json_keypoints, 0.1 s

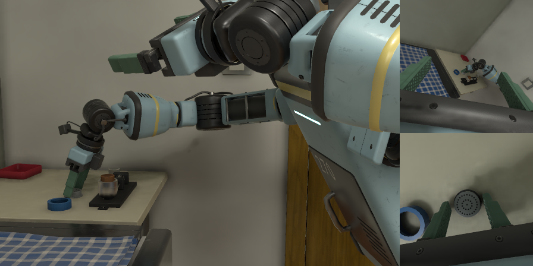R 655 -438 871, 35 -13 -93, -30 -95 2, 53. L 447 242 1247, 59 -80 -7, -71 -56 42, 110. Base. Camera 447 976 1248, -8 -98 -16, -100 8 0
{"right": {"points": [613.4, -422.4, 982.3, 666.2, -402.6, 870.2, 644.3, -472.5, 871.5]}, "left": {"points": [375.8, 338.5, 1255.2, 400.4, 205.7, 1274.6, 493.0, 278.3, 1219.4]}, "base": [0.0, 0.0, 0.000]}

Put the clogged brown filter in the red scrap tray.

{"right": {"points": [613.3, -423.4, 987.3, 666.1, -403.6, 875.2, 644.2, -473.5, 876.5]}, "left": {"points": [375.8, 338.5, 1255.2, 400.3, 205.7, 1274.6, 492.9, 278.3, 1219.5]}}
